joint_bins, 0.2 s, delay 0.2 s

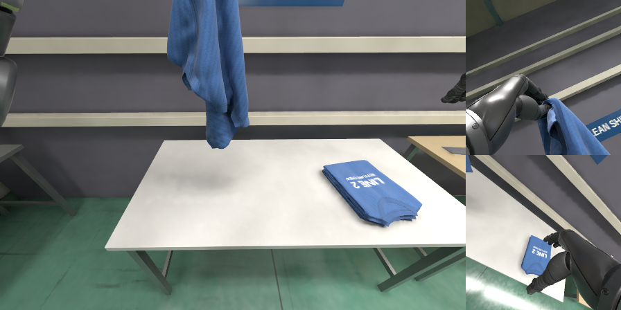R joints 102 72 -43 92 83 -113 16, 376 -461 564, -1 0 -100, 100 0 -1, 96, tips 15 -12 123, 21 106 124, 4 106 125, -13 107 122, -28 104 102. L joints 122 19 -59 61 -149 33 -132, 580 75 961, 94 -34 -9, -8 3 -100, 1, tips 15 -37 125, 22 -54 127, 2 -54 128, -12 -47 122, -28 -49 109. Torso joints 385. Base. Head 0 38. Camera 79 -3 690, 79 0 -62, 0 -100 0

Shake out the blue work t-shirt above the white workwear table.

128 128 128 128 128 128 128 255 128 128 128 128 128 128 128 128 128 128 128 128 128 128 128 128 128 128 127 128 128 128 0 128 128 128 128 128 128 128 128 128 128 128 128 128 128 128 128 128 128 128 128 128
